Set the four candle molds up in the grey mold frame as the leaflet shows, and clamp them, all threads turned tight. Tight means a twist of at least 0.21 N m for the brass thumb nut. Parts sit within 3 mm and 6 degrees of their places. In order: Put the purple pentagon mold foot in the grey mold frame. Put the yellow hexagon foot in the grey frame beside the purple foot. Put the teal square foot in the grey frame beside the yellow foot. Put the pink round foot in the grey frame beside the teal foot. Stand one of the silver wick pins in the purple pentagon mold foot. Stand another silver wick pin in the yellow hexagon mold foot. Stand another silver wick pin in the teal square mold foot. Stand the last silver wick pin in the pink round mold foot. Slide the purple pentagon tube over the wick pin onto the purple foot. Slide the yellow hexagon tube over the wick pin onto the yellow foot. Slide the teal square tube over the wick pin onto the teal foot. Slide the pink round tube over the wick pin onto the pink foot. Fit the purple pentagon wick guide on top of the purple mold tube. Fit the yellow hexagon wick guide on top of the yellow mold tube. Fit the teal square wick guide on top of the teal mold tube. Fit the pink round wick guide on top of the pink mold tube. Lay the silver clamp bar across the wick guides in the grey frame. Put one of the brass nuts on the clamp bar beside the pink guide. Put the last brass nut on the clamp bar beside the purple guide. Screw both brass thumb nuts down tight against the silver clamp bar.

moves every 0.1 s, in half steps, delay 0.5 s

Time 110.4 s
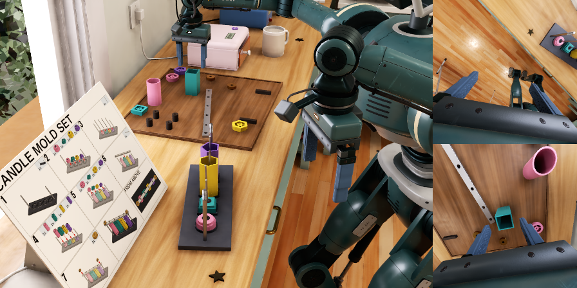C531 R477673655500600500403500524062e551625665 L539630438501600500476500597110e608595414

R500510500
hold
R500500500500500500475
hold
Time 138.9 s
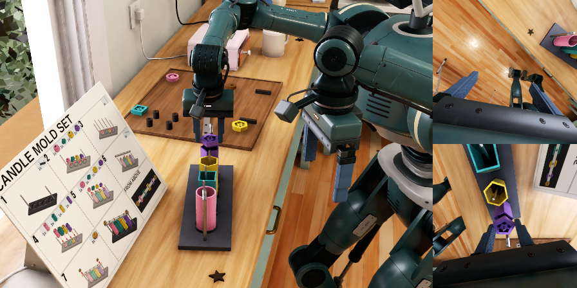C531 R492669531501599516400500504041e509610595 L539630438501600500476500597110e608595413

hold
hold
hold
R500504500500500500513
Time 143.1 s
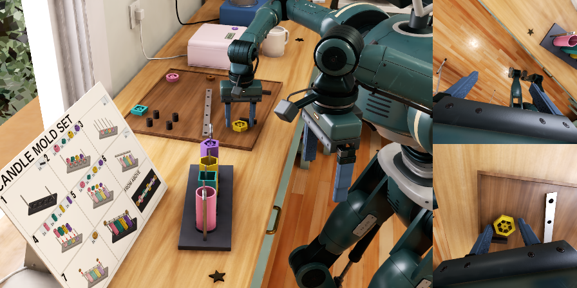C531 R513694596500600500400500494054e546626662 L539630438501600500476500597110e608595413

hold
hold
hold
hold
hold
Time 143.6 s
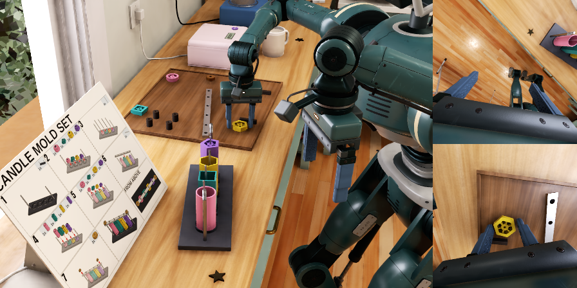C531 R513694596500600500400500494040e545626662 L539630438501600500476500597110e608595413

R499470496
R495438485
R488418457500502500500
R482412427
R474418403500504500500e415450426
R471428388500504500500
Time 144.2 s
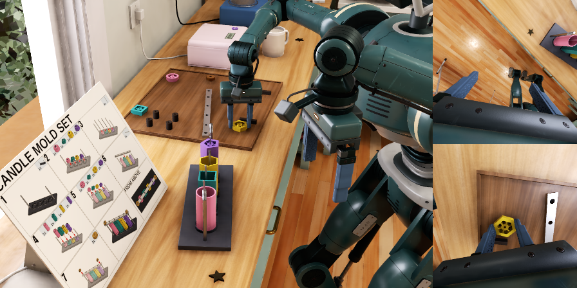C531 R513692595500600500400500494040e545626662 L539630438501600500476500597110e608595413

R470432384500504500500
R472434384500504500500
R470436384500504500500
R470436384498504500500
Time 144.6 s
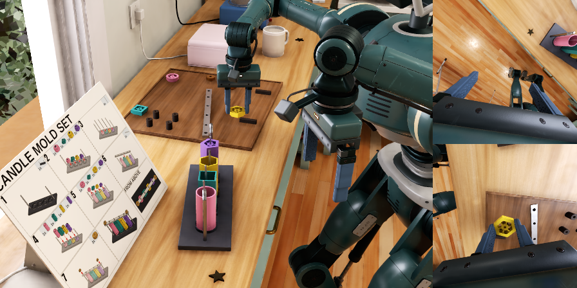C531 R509674581500600500400500496040e533618652 L539630438501600500476500597110e608595413

R470436384498504500500e470454386
R472434384500504502500e481456382
R472438386500504502500e489466382
R472448393500506500500
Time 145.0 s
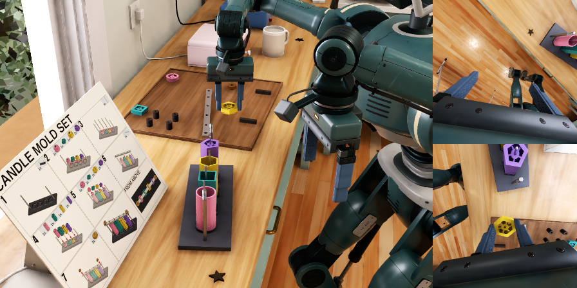C531 R502660556500600501400500500040e517608629 L539630438501600500476501597110e608595414

R476478414
R482514437
R487552465
R493578484
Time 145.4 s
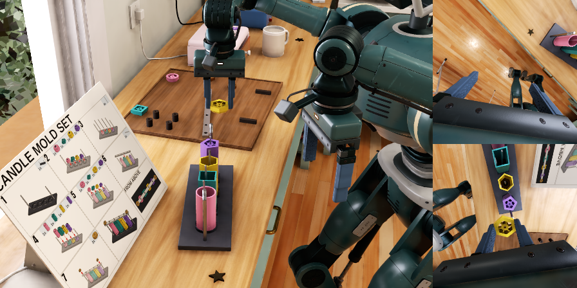C531 R495644528501600501400501503040e512600603 L539630438501600500476500597110e608595414

R496576497
R500560500
R500532500
hold
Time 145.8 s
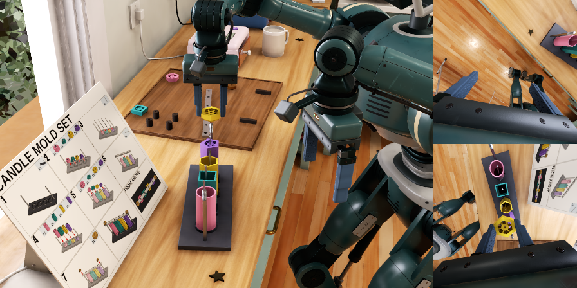C531 R492647516501600501400501505040e512601587 L539630438501600500476500597110e608595414

R500500502
hold
hold
hold
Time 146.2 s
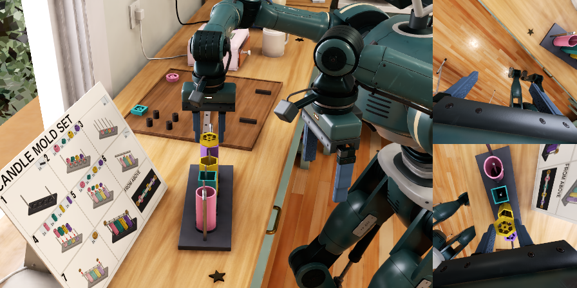C531 R492660515500600501400500504040e510607588 L539630438501600500476500597110e608595414

R500504502
R499510504
R500514502
R500516500
R502516500
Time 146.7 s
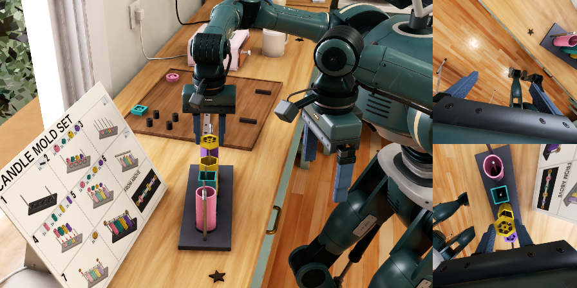C531 R492660516500600501400500504040e510607588 L539630438501600500476500597110e608595413

R502516500
R500516500
R500514500
hold
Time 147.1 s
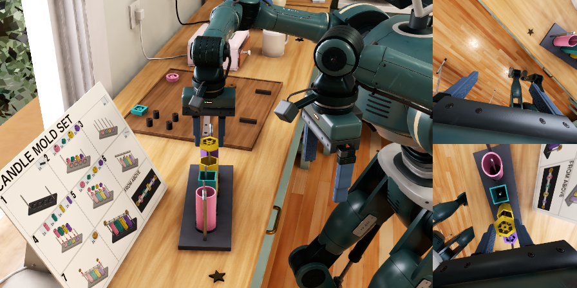C531 R492663516500600501400500504040e510608589 L539630438501600500476500597110e608595413

hold
R498500500
hold
hold
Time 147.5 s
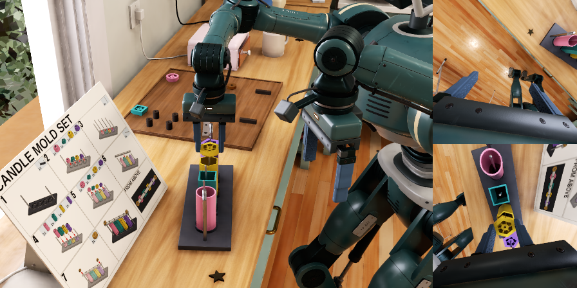C531 R492666516500600501400500504040e509610589 L539630438501600500476500597110e608595413

hold
R498506500
R496512499
R496516499
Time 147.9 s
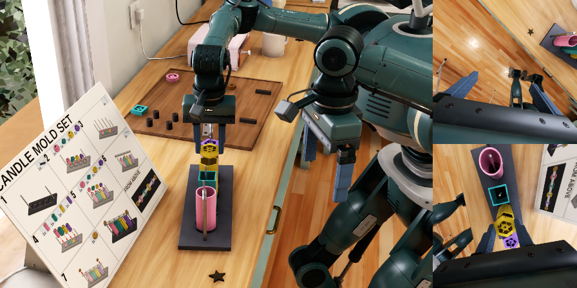C531 R492666516500600501400500504040e509610589 L539630438501600500476500597110e608595413

R498516500
R500514500
R500512502
R500510502
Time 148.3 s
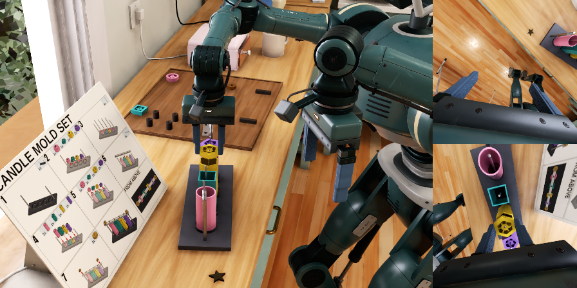C531 R492667516500600501400500504040e509610589 L539630438501600500476500597110e608595413

R500508500
R500508500
R500506500
R500506500502502500500
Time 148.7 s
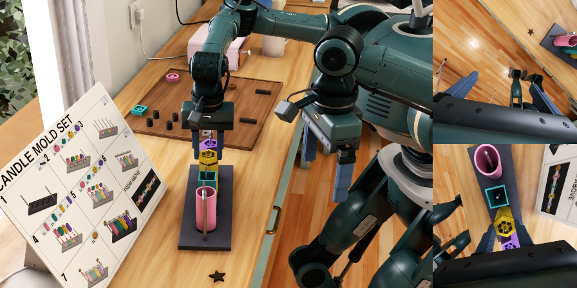C531 R491671516500600501400500504040e509612589 L539630438501600500476500597110e608595413

hold
hold
R500506502500500500513
hold
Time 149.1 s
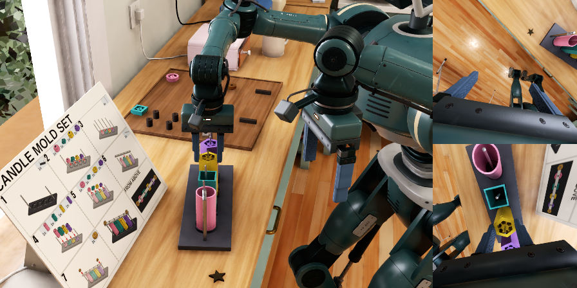C531 R492672516500600501400500504040e509613589 L539630438501600500476500597110e608595413

hold
hold
hold
hold
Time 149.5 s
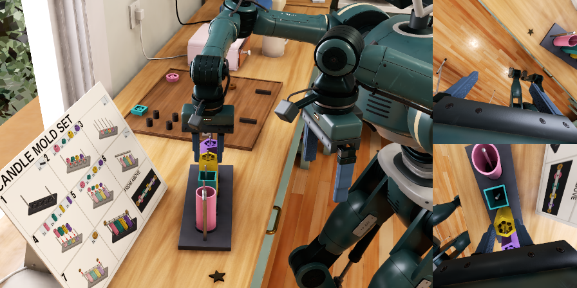C531 R492672516500600501400500505046e509613589 L539630438501600500476500597110e608595413

R500472500
R500444502
R494426511
R487426526
R474450550500504500500e506472540
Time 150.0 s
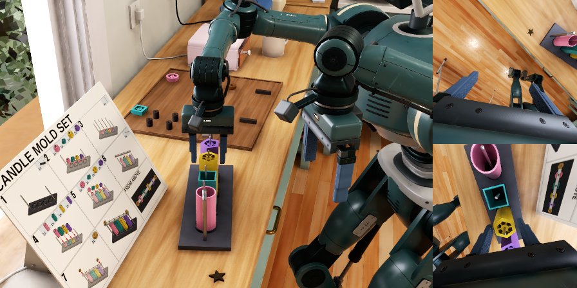C531 R492673516500600501400500505053e509613589 L539630438501600500476500597110e608595413

R463482574500508500503
R453510595500510500500
R446524607500512500500
R444528609500512500500
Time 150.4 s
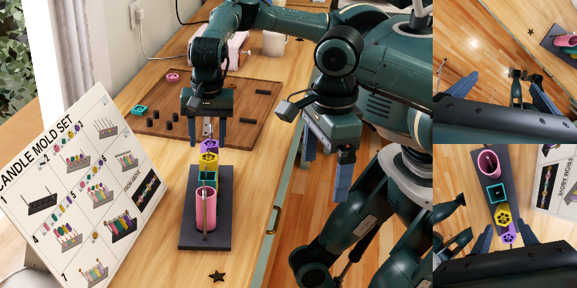C531 R489657520500600501400500506053e510607591 L539630438501600500476500597110e608595413

R444528609500512500500
R443530611500510500500
R445530611500510500500
R446528609500512500503e516514552
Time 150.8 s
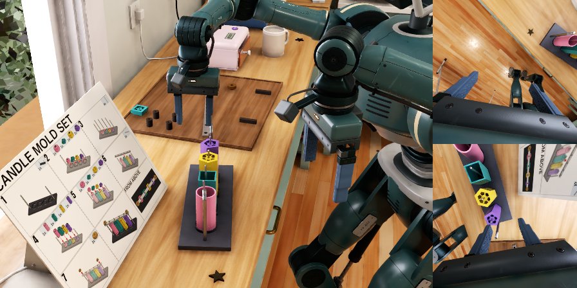C531 R480659538500600501401500513056e511607606 L539630438501600500476500597110e608595413

R444528609500512500500
R443528611500512500500
R443530611500510500500
R443530611500510500500
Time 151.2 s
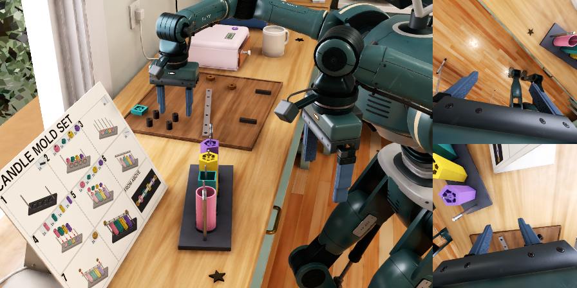C531 R467666565500600500402500522056e513612622 L539630438501600500476500597110e608595413

R446528609500512500503
R446528606502514500500
R450528598502516502500
R455534583500510502500
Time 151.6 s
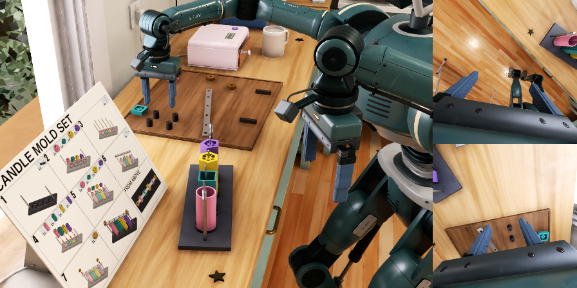C531 R456671586500600500404500529059e516616630 L539630438501600500476500597110e608595413

R464538568
R475542542
R486542520
R493526505
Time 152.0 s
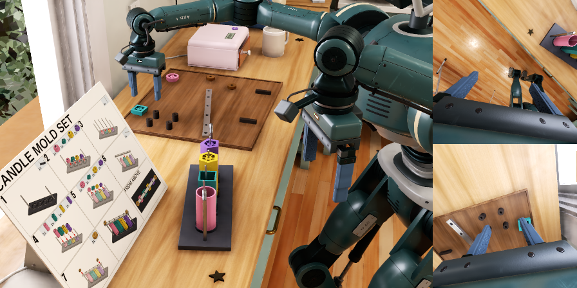C531 R444677609500600500408500539062e516620630 L539630438501600500476500597110e608595413

R498508500
hold
hold
R500500500
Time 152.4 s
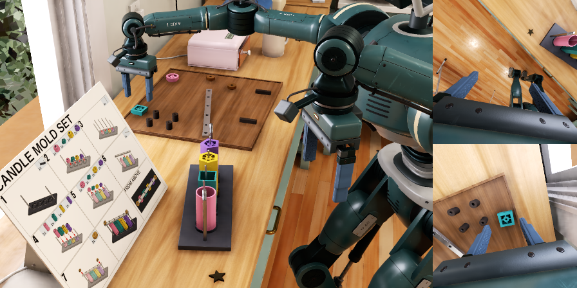C531 R439686620500600499408500540062e513626625 L539630438501600500476500597110e608595413

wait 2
R500516500500502500495
R502532500502504500489
R502534500
R502528500
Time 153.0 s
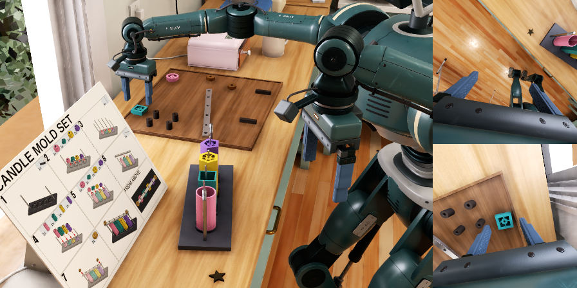C531 R438687620500600500408500540062e513626625 L539630438501600500476500597110e608595413

R500516500
hold
hold
R500500500500500498475
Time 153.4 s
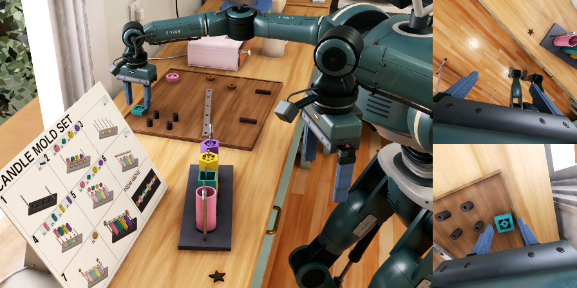C531 R439692620500600501409500541051e513629625 L539630438501600500476500597110e608595413

hold
hold
hold
hold
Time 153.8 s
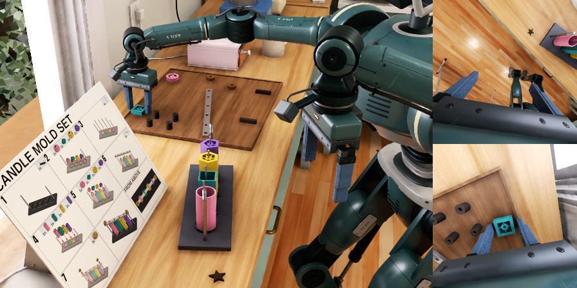C531 R439694620500600501409499541051e513630625 L539630438501600500476500597110e608595413

hold
hold
hold
R504474493
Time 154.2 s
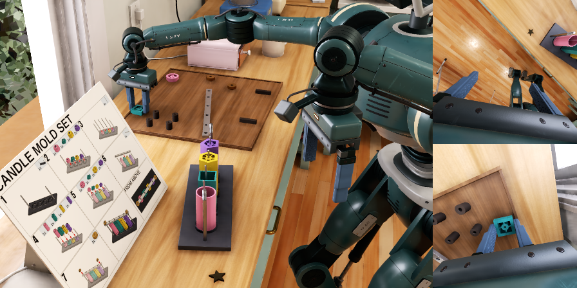C531 R439694620501600501409500541037e513630624 L539630438501600500476500597110e608595413

R508450481
R520442453500496502500
R533448425500492500500e515464527
R542458404500490500500e509466516
R546468393498490498500
R549472387498490498500
R549472385500490498500
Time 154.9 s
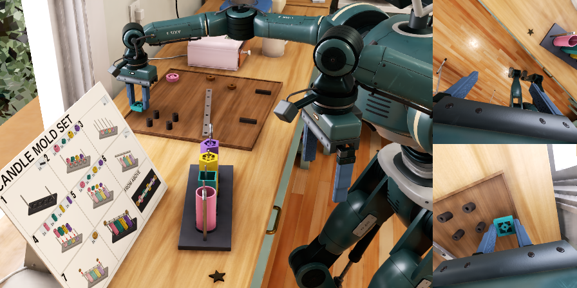C531 R440688617500600501409500541037e515625628 L539630438501600500476500597110e608595413

R549470385500488500500
R549470385500488500500
R547472389500490500500
R547472389500490500500e482478445
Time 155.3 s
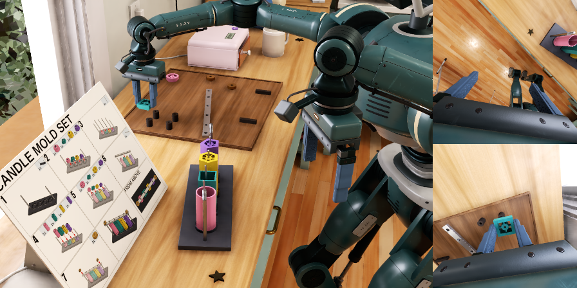C531 R449679596500600501406500534037e516619630 L539630438501600500476500597110e608595414

R547472387498490498500e485474440
R549470385498490498500
R549472387500490500500
R549472387500490500500
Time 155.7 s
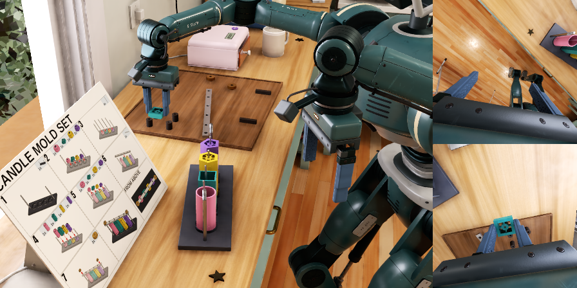C531 R460673571500600501404499526037e513616622 L539630438501600500476500597110e608595414

R547472387500490500500
R547472389500490500500
R546472391500488500500
R546474393498488500500
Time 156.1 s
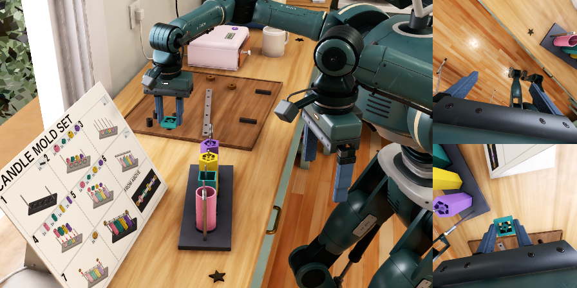C531 R470666547500600501402500519037e510611608 L539630438501600500476500597110e608595414

R542482404498490500500
R534492421500492500500
R523508447
R512520470
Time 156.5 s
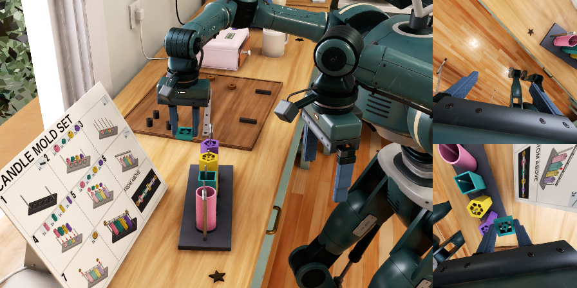C531 R482660519500600502401500510037e510608588 L539630438501600500476500597110e608595414

R505518487
hold
hold
hold
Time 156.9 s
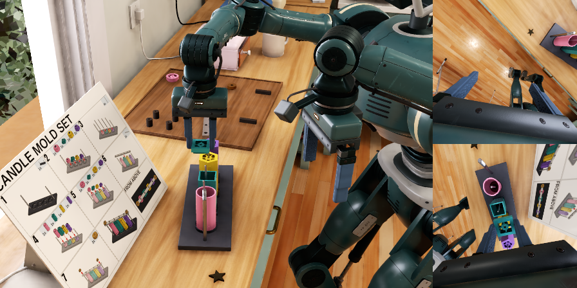C531 R490658502500600502400500504037e513607573 L539630438501600500476500597110e608595414

hold
R500504502498500502500
R502508502
R502512502498502502500
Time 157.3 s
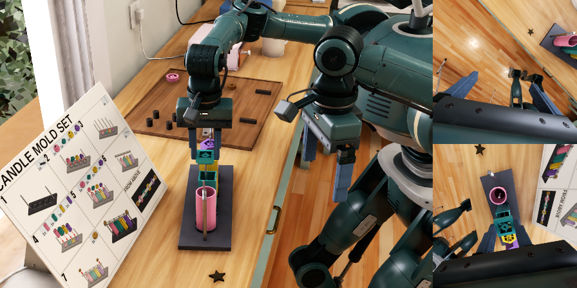C531 R490660500500600501400500504037e513609571 L539630438501600500476500597110e608595414

R500514500
R498516500
R498516500
R500516500
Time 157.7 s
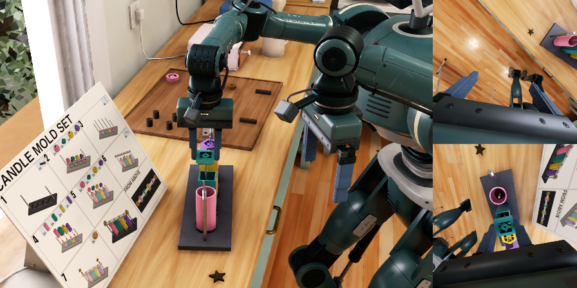C531 R491661501499600500400499504037e513609572 L539630438501600500476500597110e608595413

R500514500
R500508500
hold
hold
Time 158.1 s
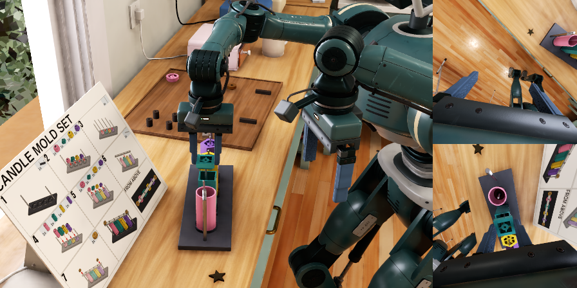C531 R490665501499600499400499505037e512610573 L539630438501600500476500597110e608595413

hold
hold
R502506502
R504514503498500500500
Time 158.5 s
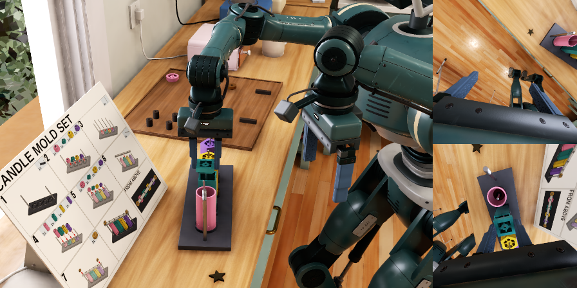C531 R490666501499600499400499505037e512611573 L539630438501600500476500597110e608595413

R504516503
R504514501
R504514501
R502512500
R500510500
R498510500
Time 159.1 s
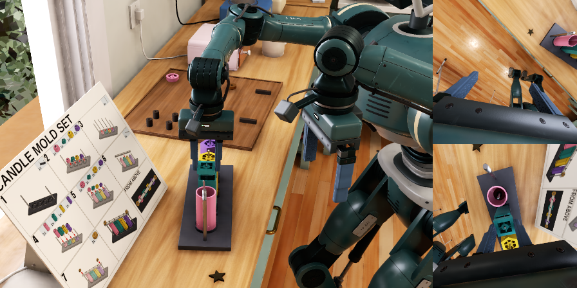C531 R491668501499600499400499505037e511612574 L539630438501600500476500597110e608595413

R498508500
R500506500
hold
hold
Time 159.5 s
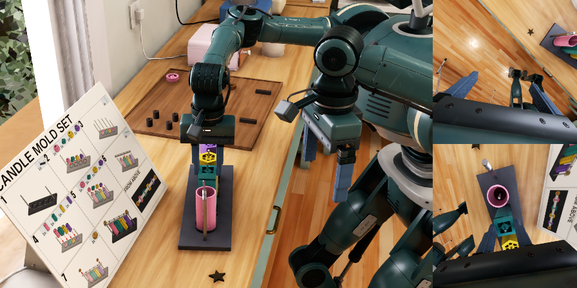C531 R491671501499600499400500505037e511614575 L539630438501600500476500597110e608595413

R498506500
hold
hold
R500506500500500500513
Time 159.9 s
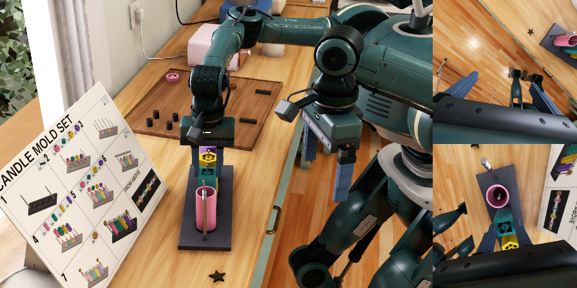C531 R491672501500600499400500505037e511614574 L539630438500600500476500597110e608595413

hold
hold
hold
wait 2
R498472500
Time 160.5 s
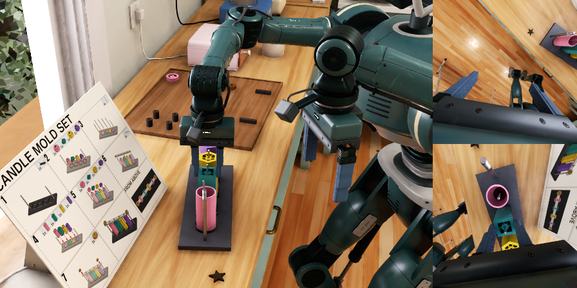C531 R491673501500600499400500505050e511614574 L539630438501600500476500597110e608595413

R500442502
R500418508
R498412520
R491432545500504500500
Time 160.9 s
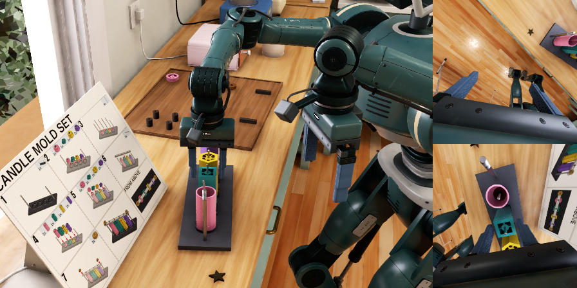C531 R491672501500600499400500505050e511614574 L539630438501600500476500597110e608595413

R488462571500510502503e494472570
R483492596498520502500e491486598
R480510612496526501500e493500615
R478520622498528502500
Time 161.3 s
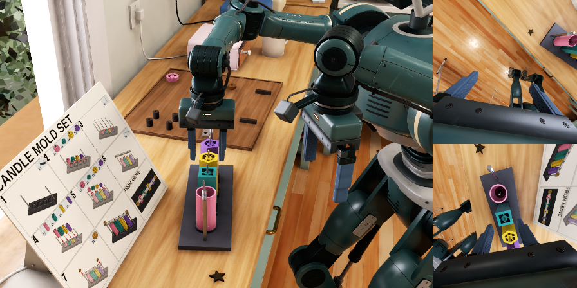C531 R491657503500600499400500505050e512607576 L539630438501600500476500597110e608595413

R477520624498526502500
R478520622498524502500
R477520624498524502503
R477520624498524500500
